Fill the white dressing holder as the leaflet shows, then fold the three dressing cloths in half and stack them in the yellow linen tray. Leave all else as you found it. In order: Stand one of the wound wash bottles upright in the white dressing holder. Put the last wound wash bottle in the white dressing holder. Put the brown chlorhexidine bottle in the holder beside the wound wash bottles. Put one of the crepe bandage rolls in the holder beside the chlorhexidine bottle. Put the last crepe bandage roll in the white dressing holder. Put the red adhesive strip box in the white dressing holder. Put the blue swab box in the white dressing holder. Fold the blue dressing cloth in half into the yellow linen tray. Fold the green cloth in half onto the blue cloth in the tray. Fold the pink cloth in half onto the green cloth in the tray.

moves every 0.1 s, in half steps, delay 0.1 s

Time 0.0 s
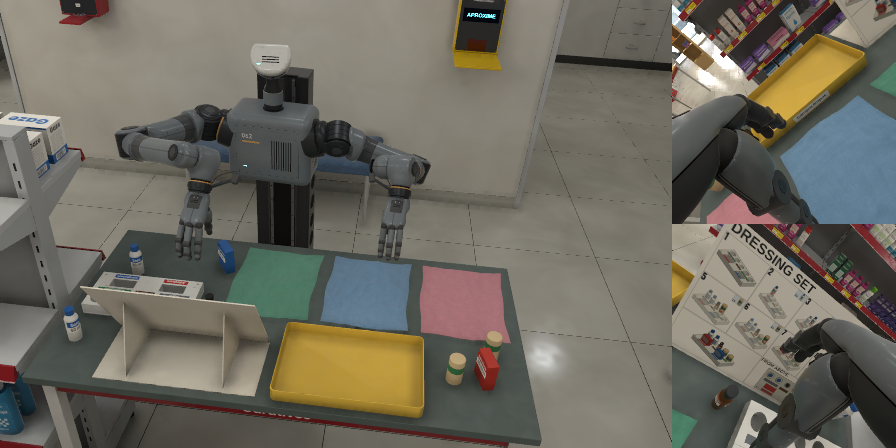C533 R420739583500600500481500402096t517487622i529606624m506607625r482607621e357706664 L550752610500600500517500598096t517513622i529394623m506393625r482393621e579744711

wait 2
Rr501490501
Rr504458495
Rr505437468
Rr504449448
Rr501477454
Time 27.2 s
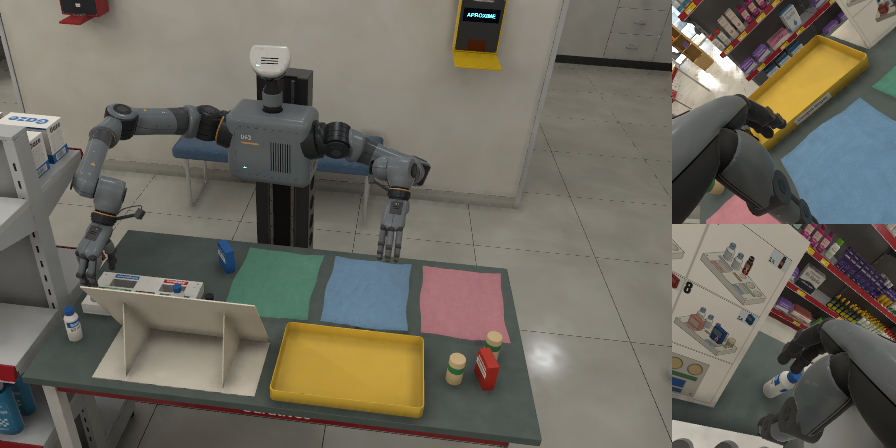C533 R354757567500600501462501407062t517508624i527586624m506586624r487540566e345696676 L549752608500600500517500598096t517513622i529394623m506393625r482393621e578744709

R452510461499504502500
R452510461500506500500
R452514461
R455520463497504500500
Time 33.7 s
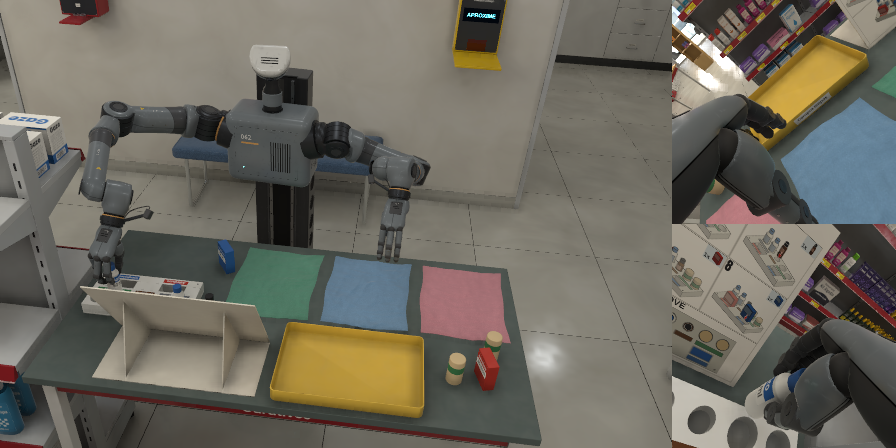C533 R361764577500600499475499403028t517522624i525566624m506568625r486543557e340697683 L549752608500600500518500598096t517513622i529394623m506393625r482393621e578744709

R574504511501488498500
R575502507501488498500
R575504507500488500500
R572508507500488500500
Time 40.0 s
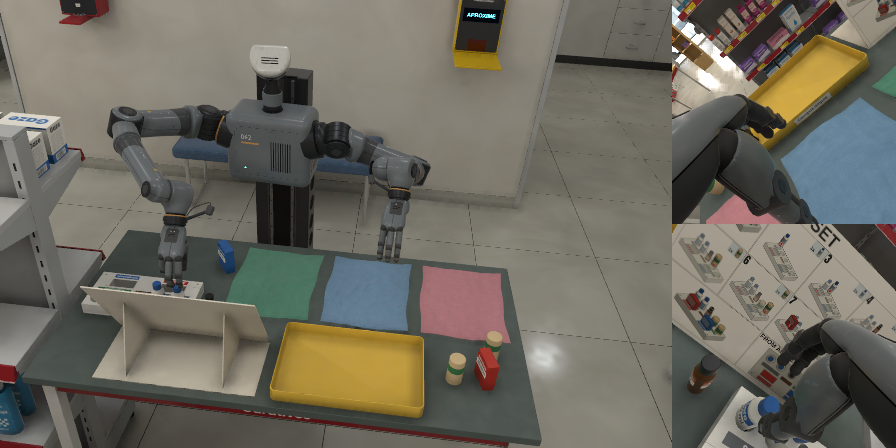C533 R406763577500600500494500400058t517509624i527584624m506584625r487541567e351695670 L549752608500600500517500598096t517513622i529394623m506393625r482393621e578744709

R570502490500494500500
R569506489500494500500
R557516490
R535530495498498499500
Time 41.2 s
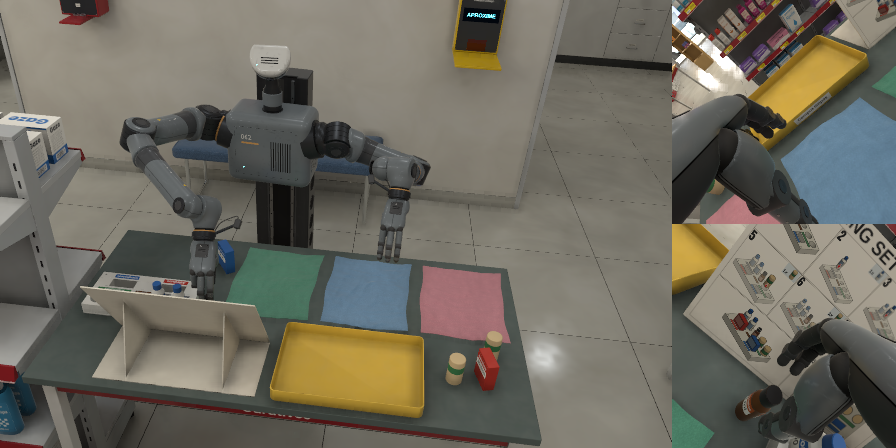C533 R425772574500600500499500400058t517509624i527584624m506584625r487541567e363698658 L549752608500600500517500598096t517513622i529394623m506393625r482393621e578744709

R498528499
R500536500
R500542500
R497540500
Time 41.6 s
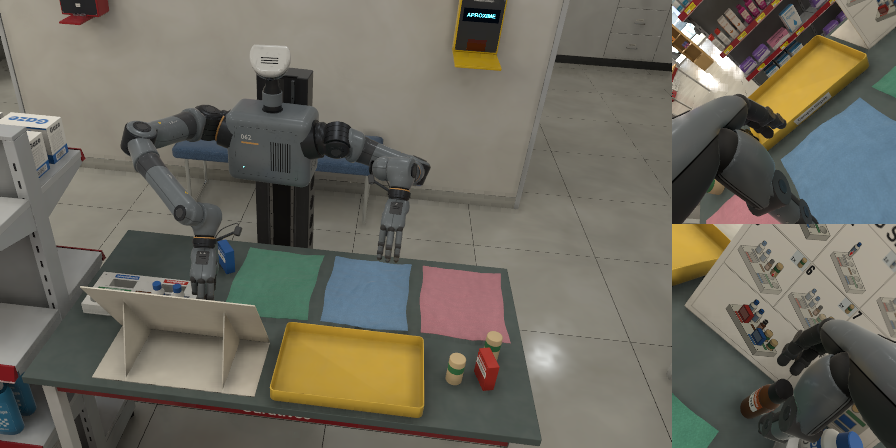C533 R424779574500600500499500400058t517509624i527584624m506584625r487541567e363701658 L549752608500600500517500598096t517513622i529394623m506393625r482393621e578744709

R497532500
R500524500502498501500
R500512500
R500502500500500500500
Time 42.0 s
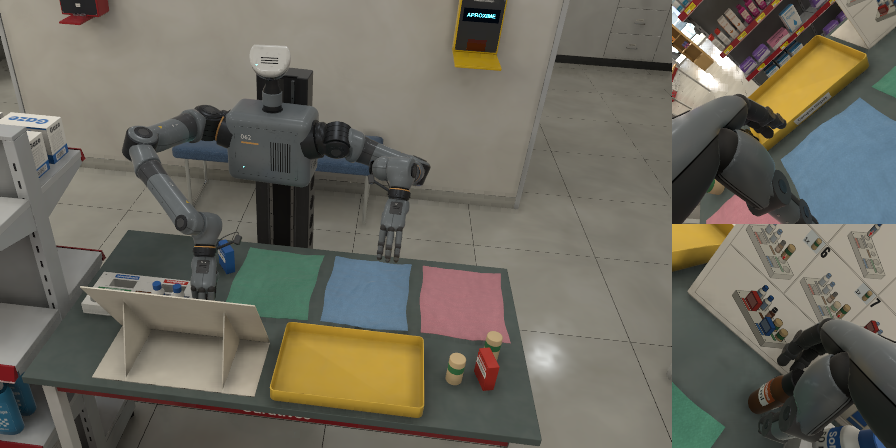C533 R424785574500600501500501400058t517509624i527584624m506584625r487541567e364704656 L549752608500600500517500598096t517513622i529394623m506393625r482393621e578744709

hold
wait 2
Rt500502500i500497500m500497500
Rt500505500i499494500m500495500
Rm500495500
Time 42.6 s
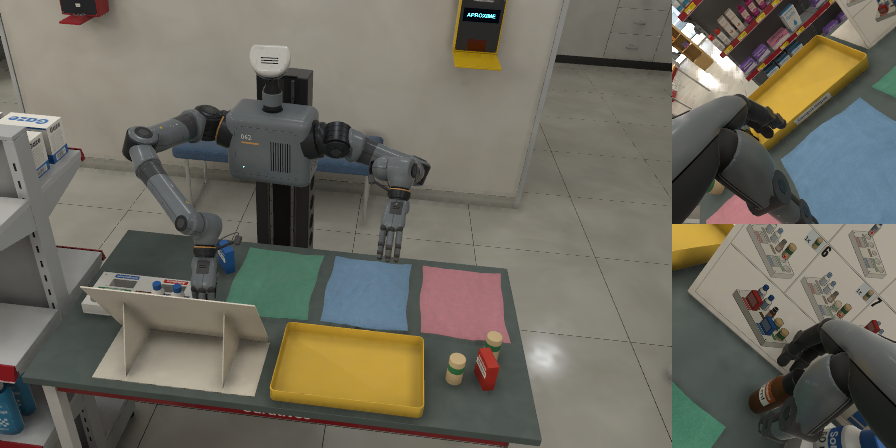C533 R424785574500600500499500400056t517510624i527583624m506583625r487541567e365704656 L549752608500600500517500598096t517513622i529394623m506393625r482393621e578744709

Rt500504500i500495500m500495500
Rt500504500i500495500m500495500
Rt500504500i500495500m500494500
Rt500504500i500496500m500494500
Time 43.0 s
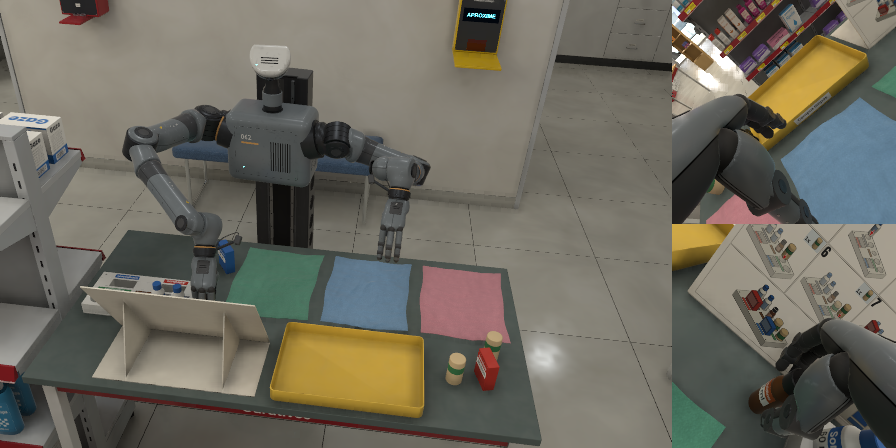C533 R424785574500600500499500400044t517516624i526576624m506576625r487541567e365704656 L549752608500600500517500598096t517513622i529394623m506393625r482393621e578744709

Rt500504500i500496500m500494500
Rt500504500i500496500m500494500
Rt500505500i500496500m500494500
Rt500505500i500496500m500494500
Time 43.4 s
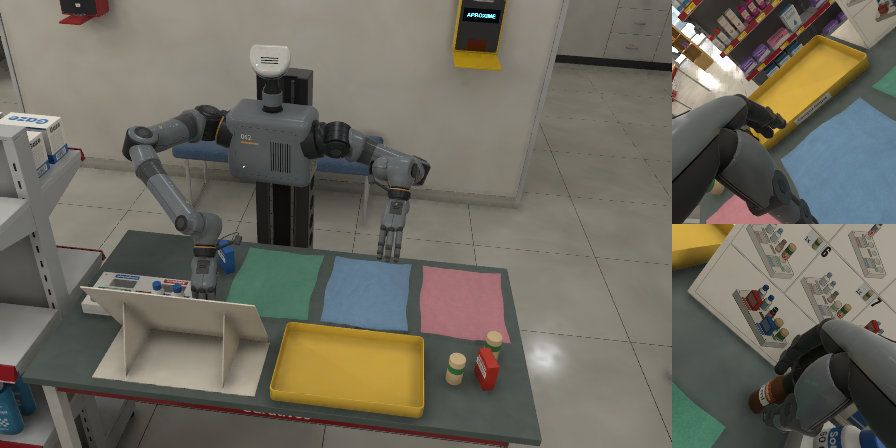C533 R424785574500600500499500400033t517520624i526570624m506568625r487541567e365704656 L549752608500600500517500598096t517513622i529394623m506393625r482393621e578744709

Rt500505500i500496500m500494500
Rt500505500i500496501m500494500
Rt500500499i500496500m500499499
Ri499495500m500500499
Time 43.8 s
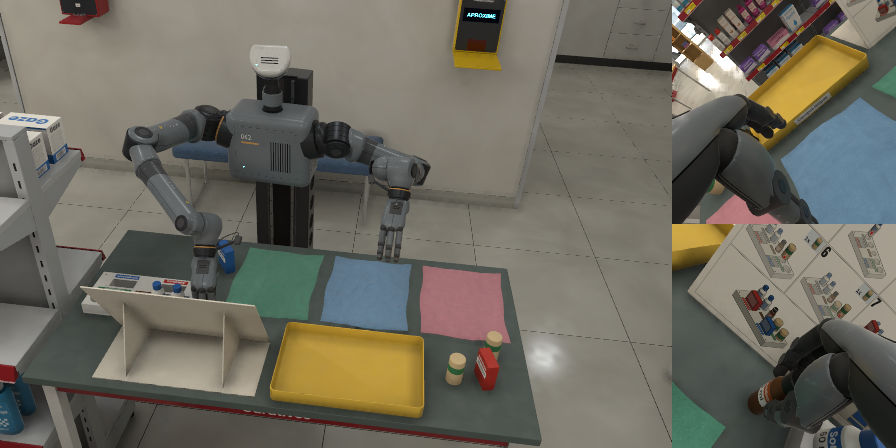C533 R424785574500600500499500400025t517524624i525566625m506564626r487541567e365704656 L549752608500600500517500598096t517513622i529394623m506393625r482393621e578744709

Ri499493500
Rt500505499i500499499m500497499
Rt501511499i500498499m500495499r500500498
Rt501508499i500500499m500497499r500500497
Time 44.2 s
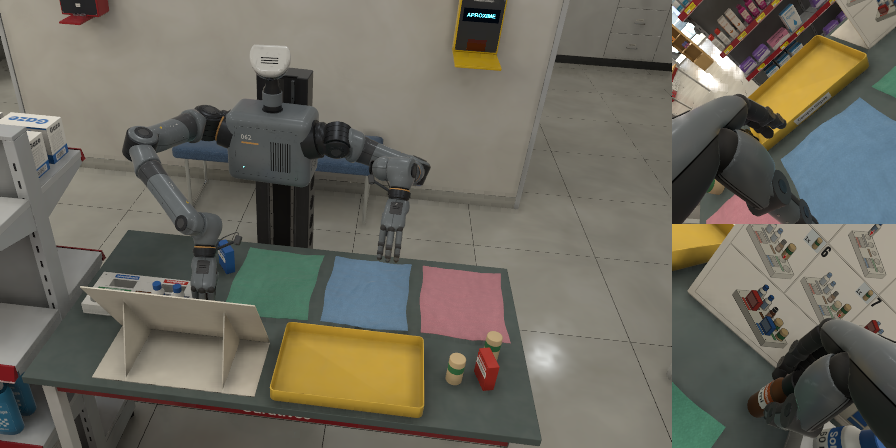C533 R424785574500600500499500400024t517522623i525563625m506563625r487541567e365704656 L549752608500600500517500598096t517513622i529394623m506393625r482393621e578744709

Rt500507499i500498499m500497499
Ri500497499m500496499r500500497
Rr500500497
Rt500507499
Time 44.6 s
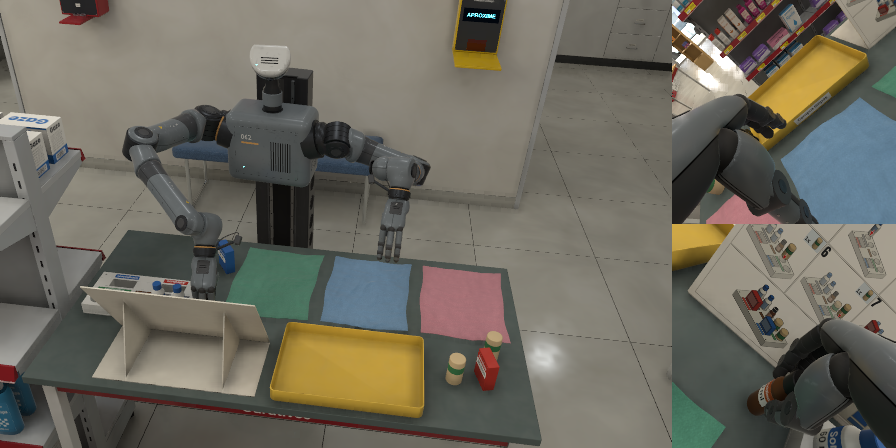C533 R424785574500600500499500400023t517524623i525564625m506564625r487541563e365704656 L549752608500600500517500598096t517513622i529394623m506393625r482393621e578744709

Rm500495498r500500497
Rr500501498
R500498500r500501498
R500490500
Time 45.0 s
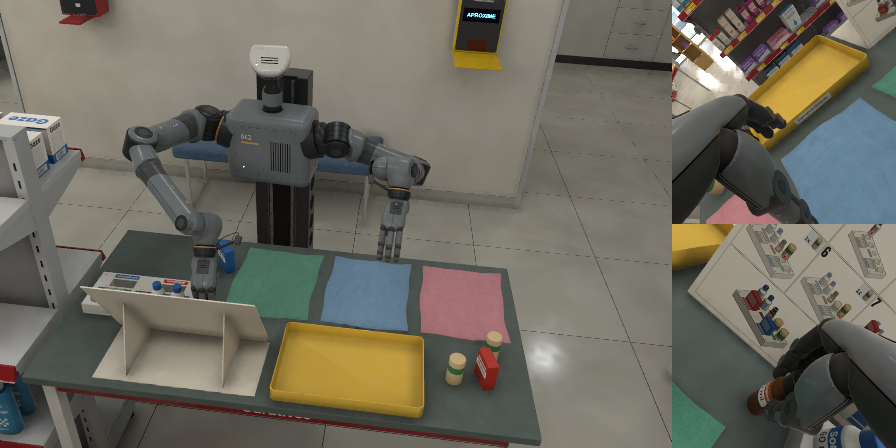C533 R424785574500600500499500400023t517524624i525564625m506563625r487541560e365704656 L549752608500600500517500598096t517513622i529394623m506393625r482393621e578744709

R500476500t501508498r500501499
R500462500r500501499
R500450503
R499438502i500497499r500500499
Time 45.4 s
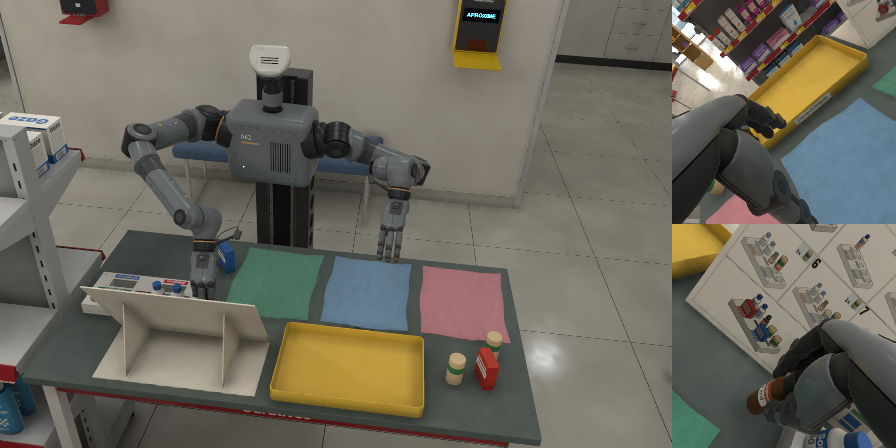C533 R424779574500600500499500400023t517524623i525564625m506563625r487542558e364702657 L549752608500600500517500598096t517513622i529394623m506393625r482393621e578744709

R500428500t500508499m500495498
R500424500
R494424501t500509499r500500499
R479430504
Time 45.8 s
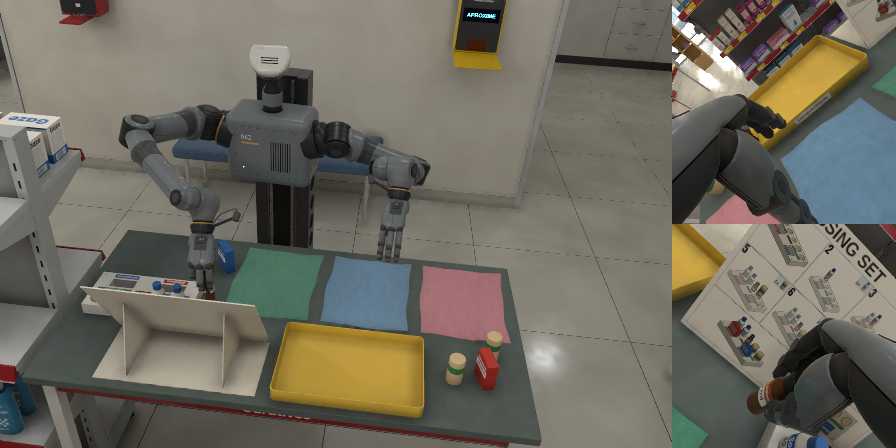C533 R424763574500600500499500400023t517524624i525564624m506563625r487542558e362696659 L549752608500600500517500598096t517513622i529394623m506393625r482393621e578744709

R461442507500502500500r500501499
R444464508500504500500
R430484510500504500500e464490535
R423498512500504500500e461494538
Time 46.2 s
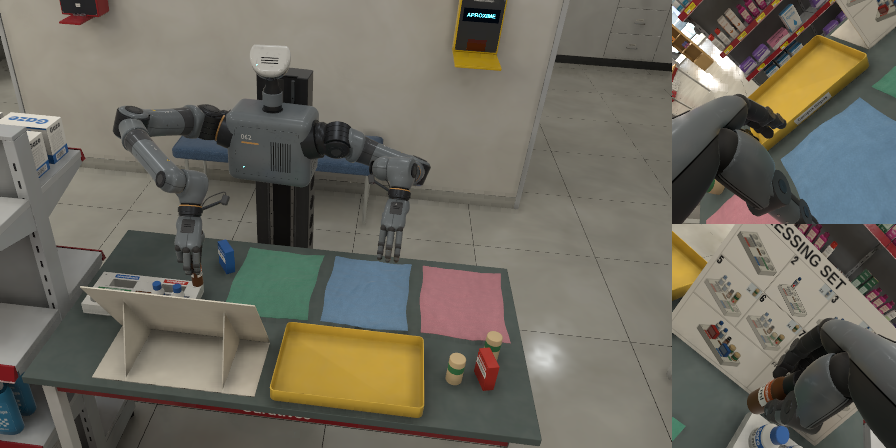C533 R414753576500600500497500400023t517524624i525564624m506563625r486543556e357692665 L549752608500600500517500598096t517513622i529394623m506393625r482393621e578744709

R421498511500506500500
R424500510
R424500510500504500500
R425502513500506500500
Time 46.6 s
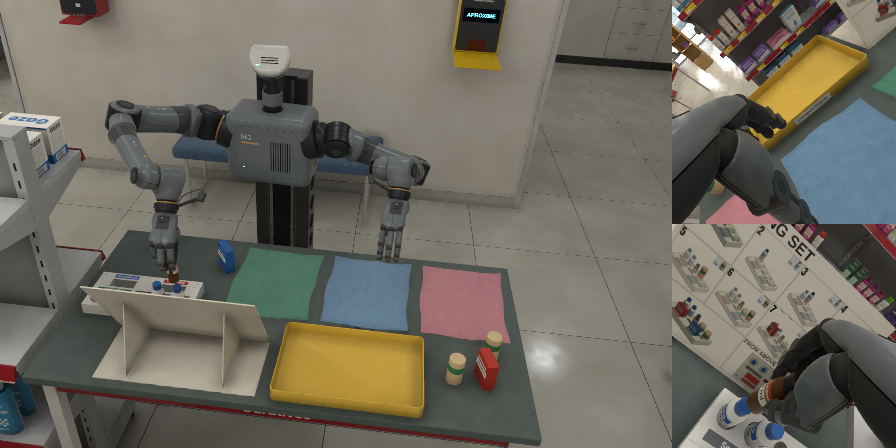C533 R397753578500600500494500400023t517524624i525564624m506563625r486543556e348691673 L549752608500600500518500598096t517513622i529394623m506393625r482393621e578744709

R423500512
R424498510500504500500
R424500510500504500500
R433514510500504500500
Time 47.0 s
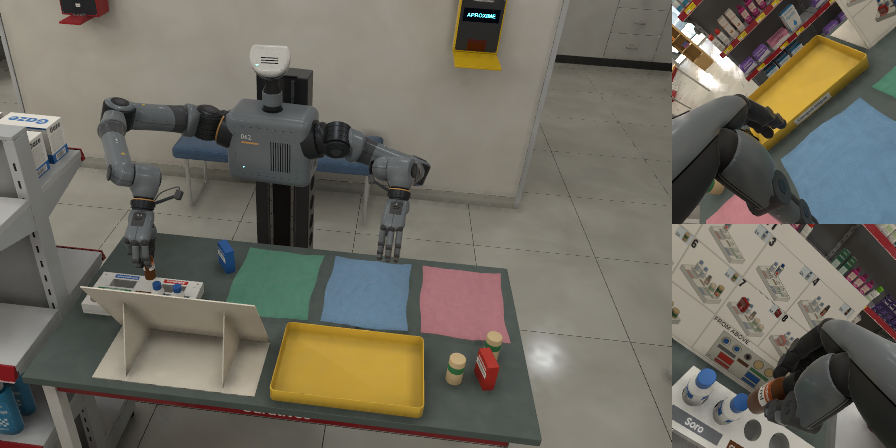C533 R381753581500600499491500400023t517524624i525564624m506563625r486543556e342693682 L549752608500600500518500598096t517513622i529394623m506393625r482393621e578744709

R447532508500504500500
R471554504
R493566499
R504566498e505512484
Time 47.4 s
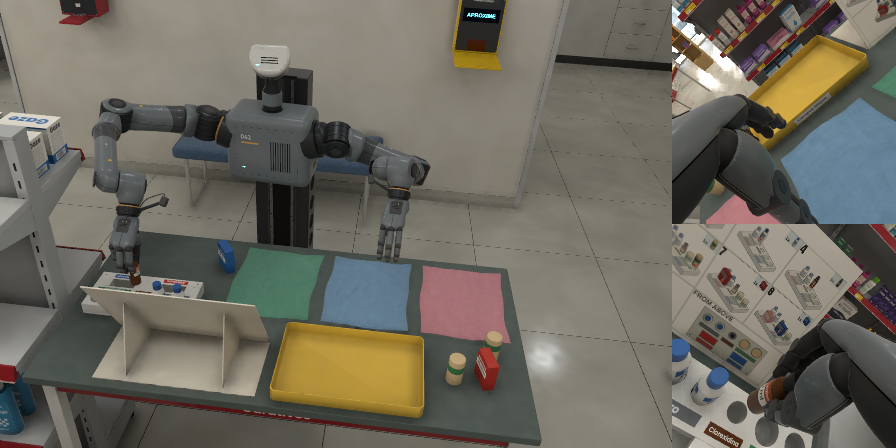C533 R371761582500600500489500401023t517524624i525564624m506563625r486543556e338696686 L549752608500600500518500598096t517513622i529394623m506393625r482393621e578744709

R506554499
R504540501500500500500
R502528501
R502514501
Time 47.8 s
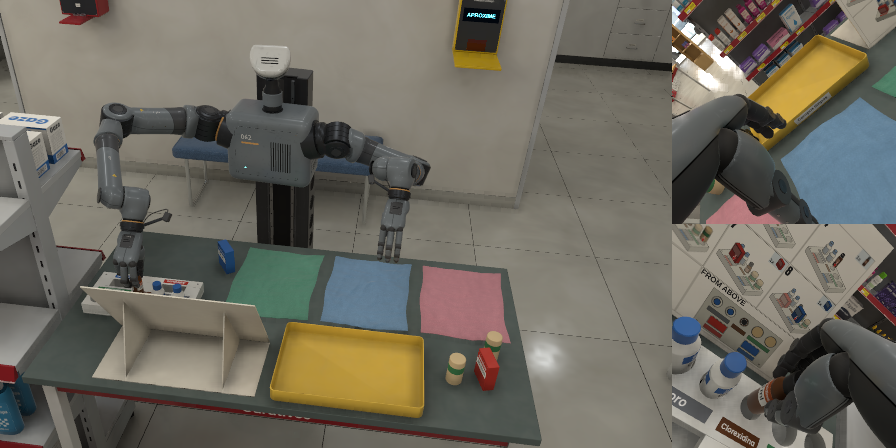C533 R372772582500600500489500401023t517524624i525564624m506563625r486543556e339698684 L549752608500600500517500598096t517513622i529394623m506393625r482393621e578744709

hold
hold
hold
R500500500
R500502500499500502500
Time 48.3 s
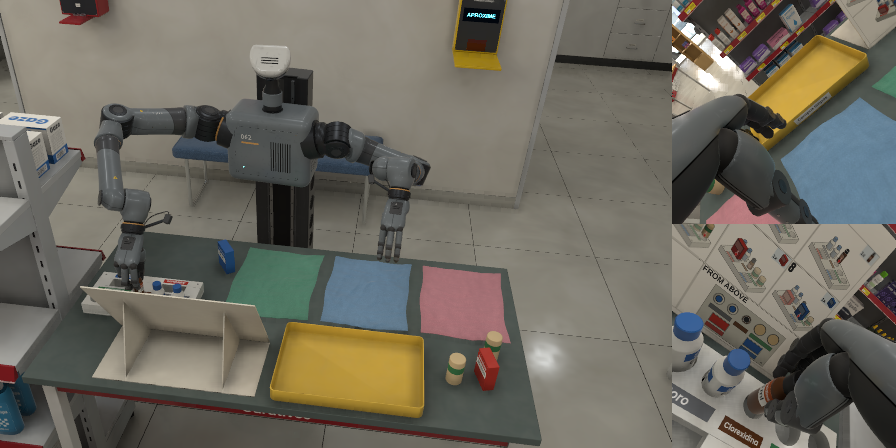C533 R372773582500600500489500401023t517524624i525564624m506563625r486543556e339699683 L549752608500600500517500598096t517513622i529394623m506393625r482393621e578744709

R500502500499500504500
R502502501498500506500m500494497
R503504503499500507500
R503504503499500507500
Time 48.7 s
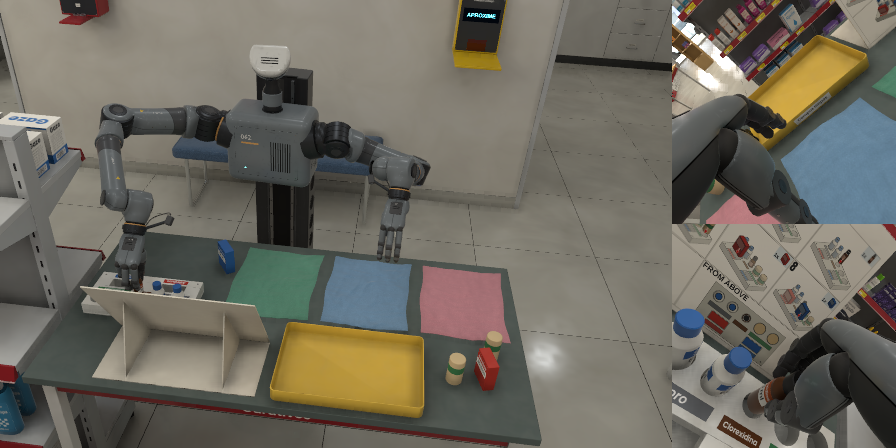C533 R372774582497600499489498401023t517524624i525564624m506563624r486543556e340699683 L549752608500600500517500598096t517513622i529394623m506393625r482393621e578744709

R503504500499500507500
R503506500498500506500
R502508501499500504500
R502508501
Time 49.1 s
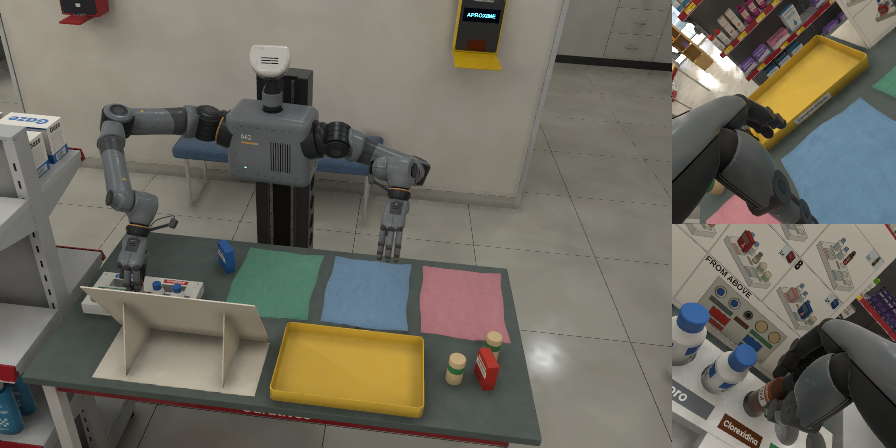C533 R373776582492600498489497401023t517524624i525564624m506563624r486543556e340698682 L549752608500600500517500598096t517513622i529394623m506393625r482393621e578744709

R500510500
R499512502
R499512502
R500512500
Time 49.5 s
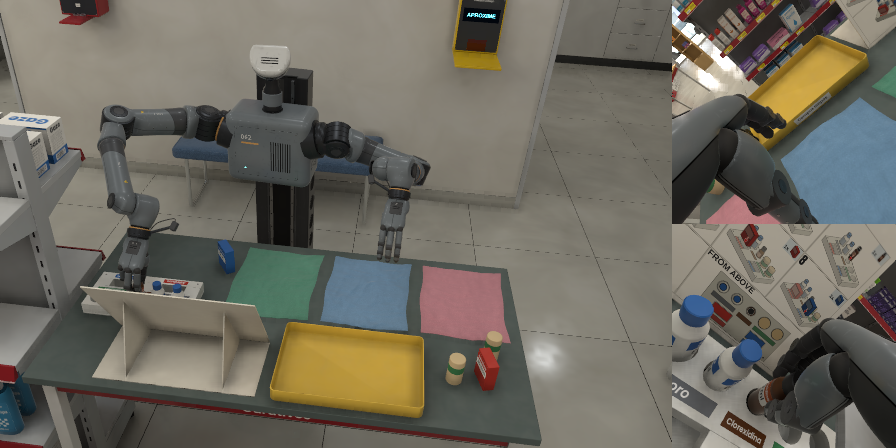C533 R373778582491600498489497401023t517524624i525564624m506563624r486543556e341699681 L549752608500600500517500598096t517513622i529394623m506393625r482393621e578744709

R500510500
R500510500
R500510500
R500512500
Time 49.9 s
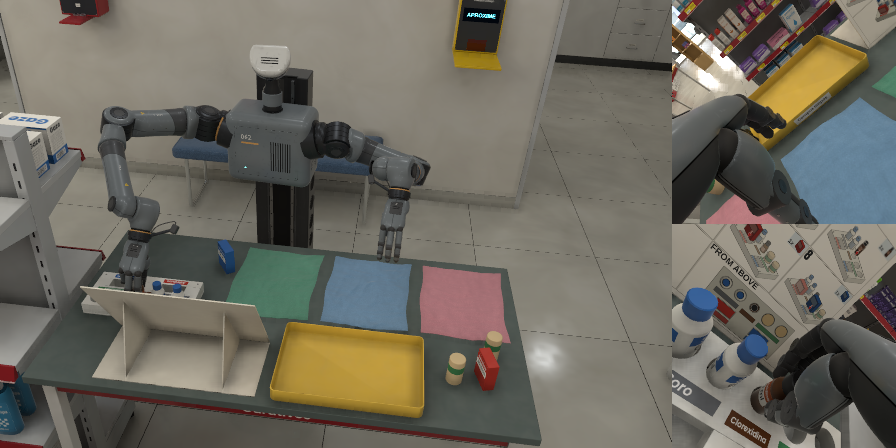C533 R373780582491600498489497401023t517524624i525564624m506563624r486543556e341700681 L549752608500600500517500598096t517513622i529394623m506393625r482393621e578744709

R500512500
R500512500
R500510500
R502510501
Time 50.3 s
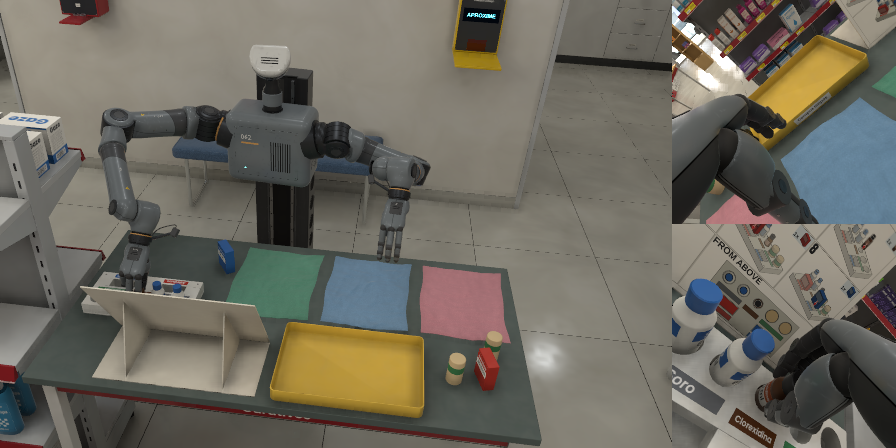C533 R373783582491600498489497401023t517524624i525564624m506563624r486543556e341701680 L549752608500600500517500598096t517513622i529394623m506393625r482393621e578744709

R502508501
R500500500
hold
hold
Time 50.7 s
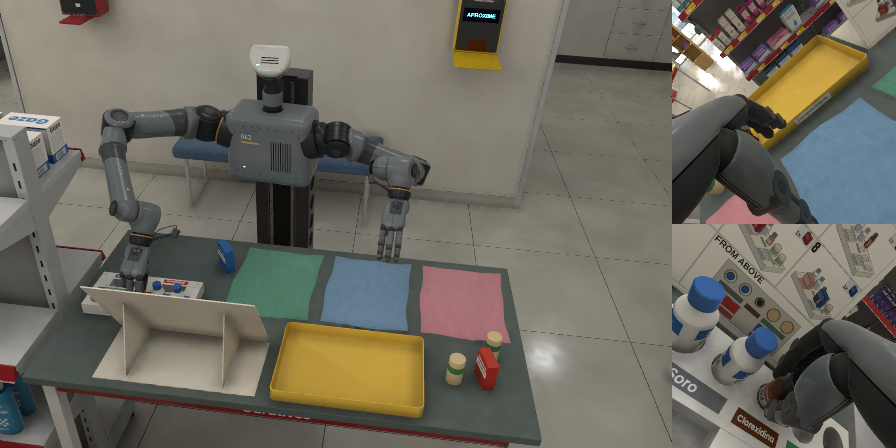C533 R373784582491600498489497401023t517524624i525563624m506563624r486543556e341701679 L549752608500600500517500598096t517513622i529394623m506393625r482393621e578744709

hold
hold
hold
Ri500498500m500495499
Rt500504499i500499500m500498499
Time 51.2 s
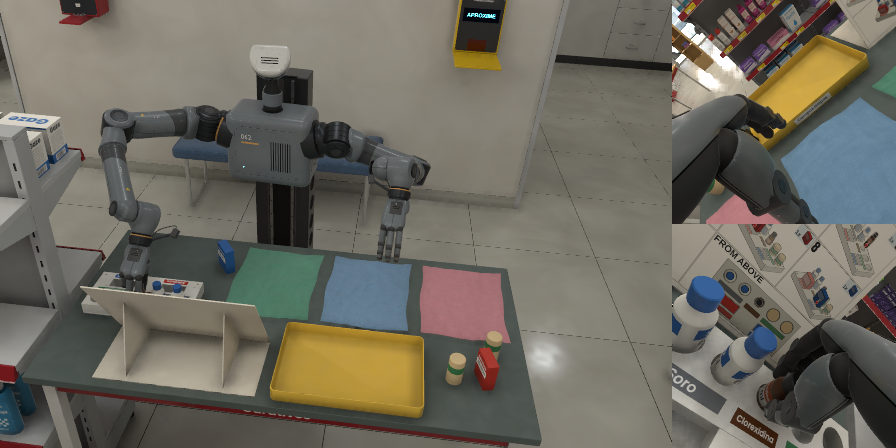C533 R373784582491600498489497401023t517524624i525563624m506563624r486543556e341701680 L549752608500600500517500598096t517513622i529394623m506393625r482393621e578744709

Rt500499500i500500499m500500499
Ri500501500m500501500
Rt500498500i500502500m500502500
Rt500498500i500503500m500502500
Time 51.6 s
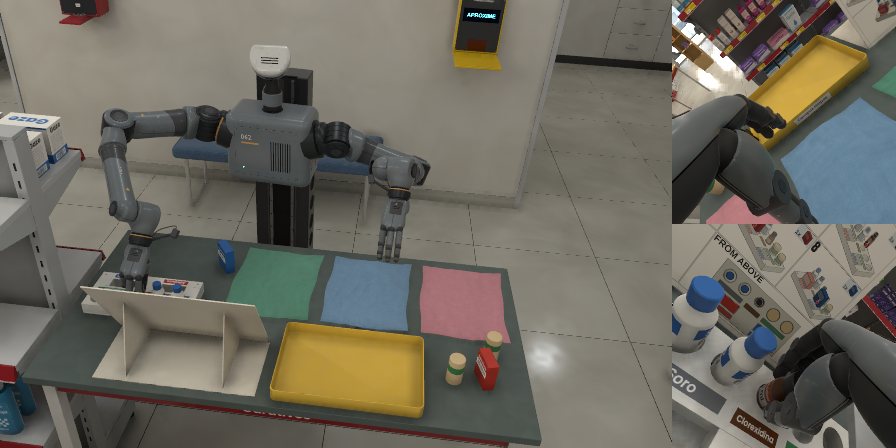C533 R373784582491600498489497401026t517522624i525565624m506565624r486543556e341701680 L549752608500600500517500598096t517513622i529394623m506393625r482393621e578744709

Rt500496500i500504500m500504500
Rt500492500i501510500m500511500r500498504
Rt500488499i501515500m500516500r500497506
Ri501514500m500514500r500498507
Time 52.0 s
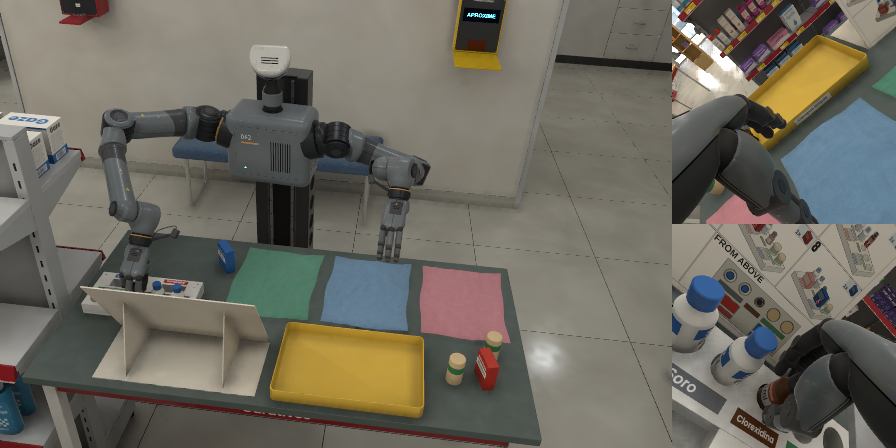C533 R373784582491600498489497401039t517517624i526572624m506573624r487542559e341701679 L549752608500600500517500598096t517513622i529394623m506393625r482393621e578744709

Rt500495500r500499506
Rr500500504
hold
Rr500500501
Rr500500501
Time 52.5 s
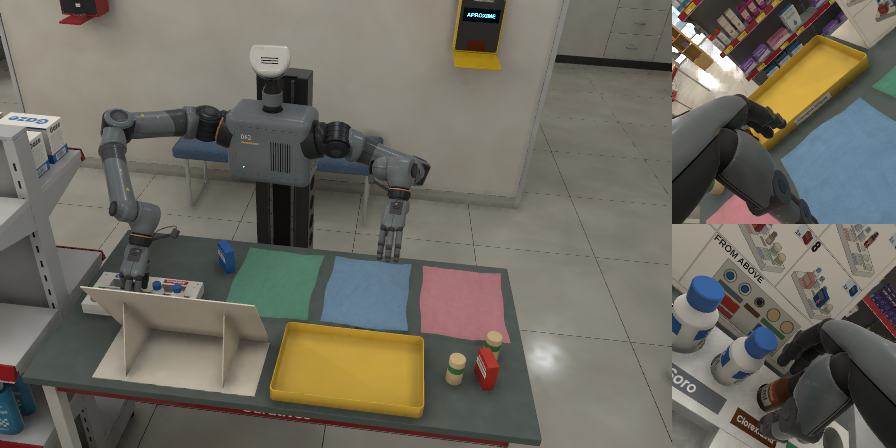C533 R373784582491600498489497401058t517509624i527584624m506584624r487540566e341701679 L549752608500600500517500598096t517513622i529394623m506393625r482393621e578744709

R499488502
R499474502
R502456501
R502442501
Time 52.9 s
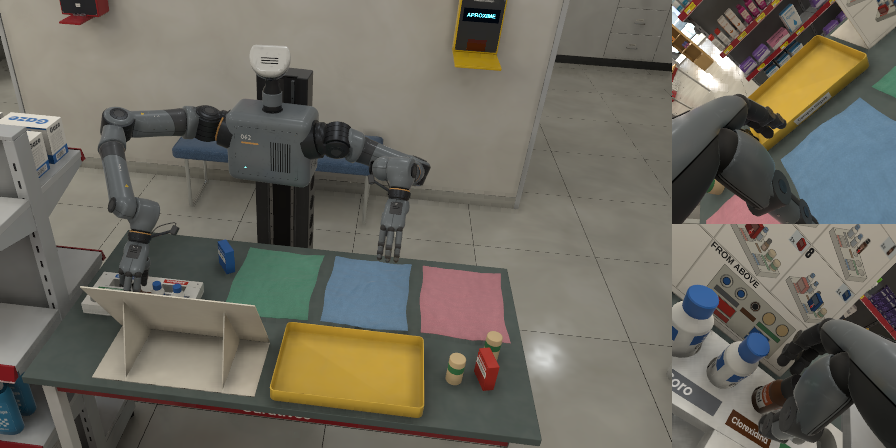C533 R373780582491600498489497401058t517510624i527584624m506584624r487540567e341700680 L549752608500600500517500598096t517513622i529394623m506393625r482393621e578744709

R499422502
R499406504
R500402513
R500402526501502498500
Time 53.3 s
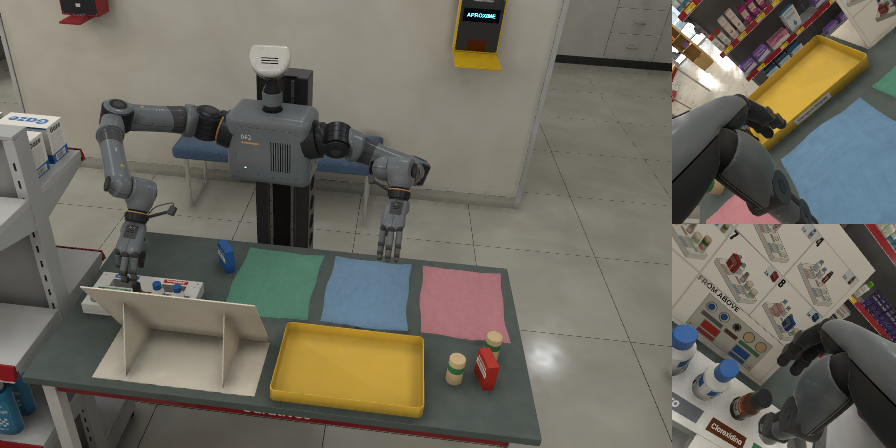C533 R373762583491600498489497401058t517510624i527584624m506584624r487540567e340695684 L549752608500600500517500598096t517513622i529394623m506393625r482393621e578744709

R500406541500504497500
R500412554501504496500
R500416560502504494500
R501420562502504494500
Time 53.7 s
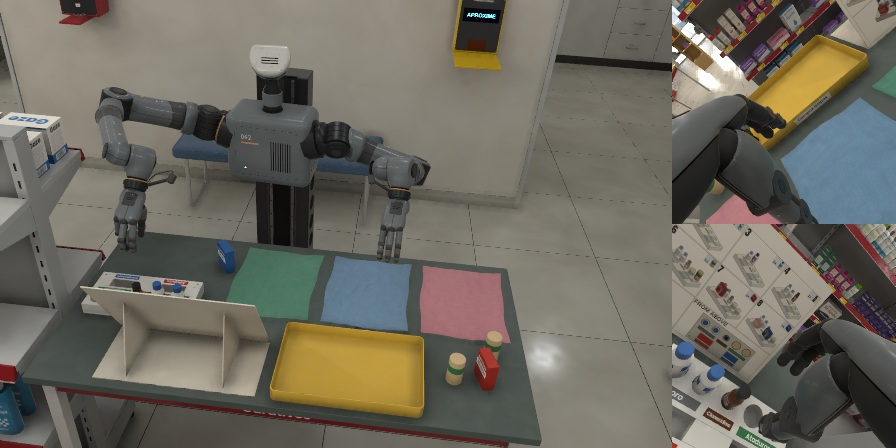C533 R373742593494600498486497401058t517510624i527584624m506584624r487540567e337689694 L549752608500600500517500598096t517513622i529394623m506393625r482393621e578744709

R499422564502504494500
R500422567502504494500
R499426571502504494500
R499428574503504497500
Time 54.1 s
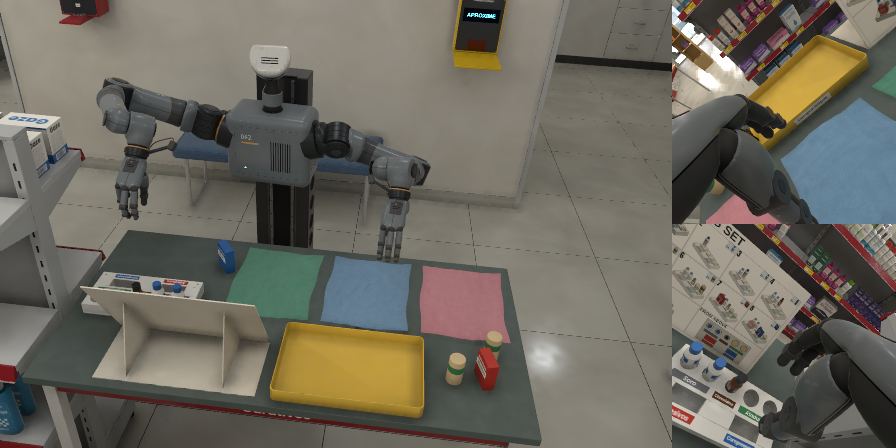C533 R373725607498600499483498401058t517510624i527584624m506584624r487540567e335686707 L549752608500600500518500598096t517513622i529394623m506393625r482393621e578744709

R500430575501506498500
R500434575501506498500
R499436580501506498500
R498440581503506500500
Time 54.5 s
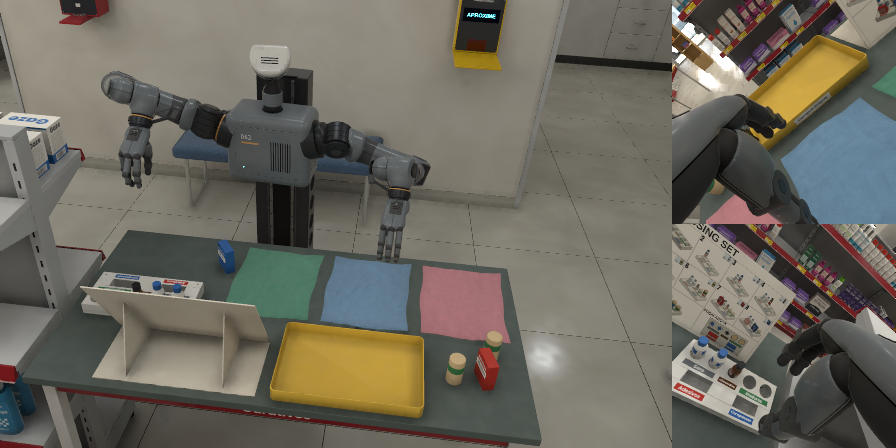C533 R373710624500600499479499402058t517510624i527584624m506584624r487540567e334686720 L549752608500600500518500598096t517513622i529394623m506393625r482393621e578744709

R498442584503506500500
R500442585502504501500
R499448577502504501500
R499458564501504498500
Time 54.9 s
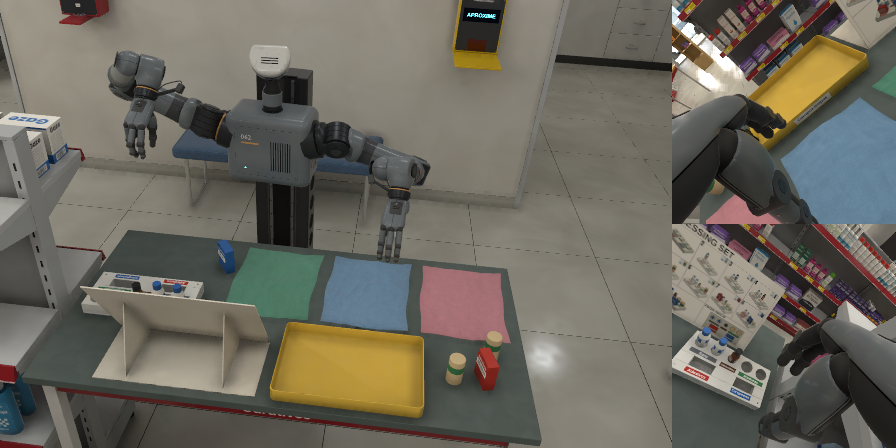C533 R373697642499600499476499403058t517510624i527584624m506584624r487540567e335687732 L549752608500600500518500598096t517513622i529394623m506393625r482393621e578744709

R500466547501504498500
R499476533
R498486519
hold
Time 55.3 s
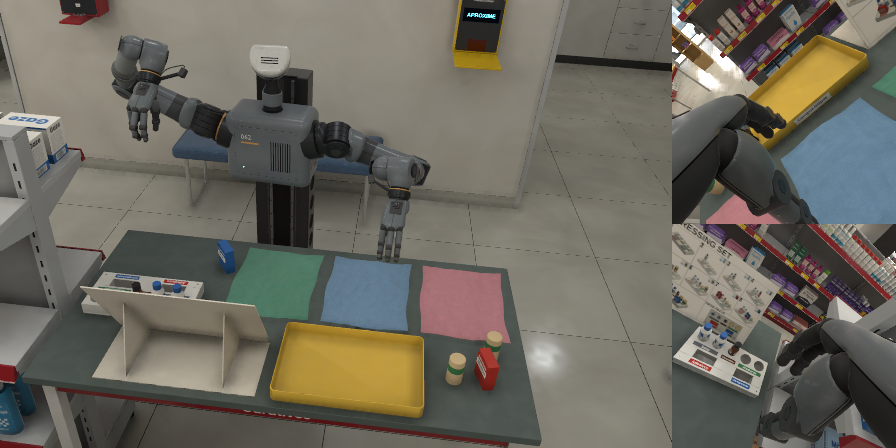C533 R373690652500600499474499404058t517510624i527584624m506584624r487540567e335689737 L549752608500600500518500598096t517513622i529394623m506393625r482393621e578744709

hold
R501500498
hold
R500500500 B505500500
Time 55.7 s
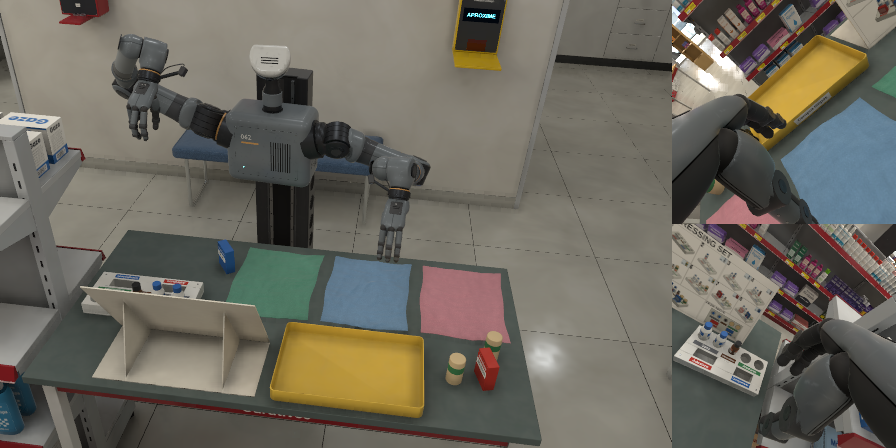C533 R373690652500600500474499404058t517510624i527584624m506584624r487540567e335689738 L549752608500600500517500598096t517513622i529394623m506393625r482393621e578744709

B517500500
B533500500
B546500500
B554500500
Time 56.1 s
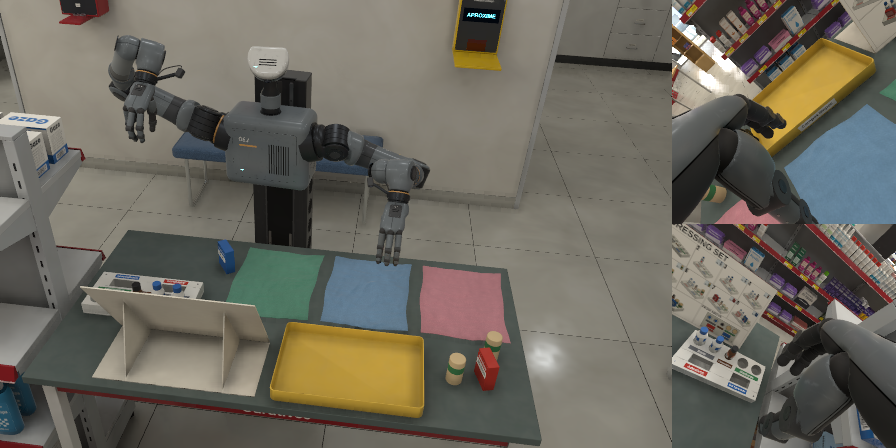C533 R372690644500600499474499404058t517510624i527584624m506584624r487540567e334689731 L548751600500600499517501598096t517513622i529394623m506393625r482393621e577744702

B557500500
B555500500
B549500500
B538500500
